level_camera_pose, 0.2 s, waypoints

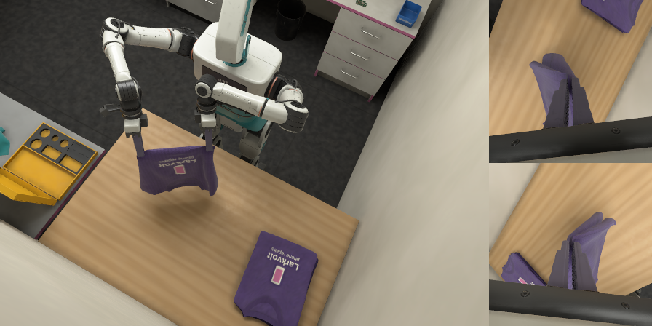R -283 1249 592, 5 92 -39, -12 40 91, 7. L -34 1250 624, 5 92 -39, 12 -39 -91, 7. Base. Camera 2456, 7 91 41, 100 -8 0
R429812398505592461488540591007 L492812406505592461512461409007 B500500500

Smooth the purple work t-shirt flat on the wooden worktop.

R428812399500588453499547588007 L491812400500588453501453412006
